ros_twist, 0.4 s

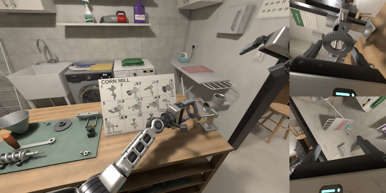R 597 -269 1264, 88 0 -47, 18 93 33, 110. L 598 -88 1009, 71 -71 0, 0 0 -100, 91. Base. Head 14 32. Camera 127 22 1354, 82 20 -53, 24 -97 0

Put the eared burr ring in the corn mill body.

right_twist: {linear: {x: 0.000, y: 0.000, z: 0.000}, angular: {x: 0.00, y: 0.00, z: 0.00}}
right_gripper: {position: 0.110}
left_twist: {linear: {x: 0.009, y: -0.023, z: 0.000}, angular: {x: 0.00, y: 0.00, z: 0.00}}
left_gripper: {position: 0.081}
cmd_vel: {linear: {x: 0.000, y: 0.000}, angular: {z: 0.000}}
head: {pan: 0.00, tilt: 0.00}
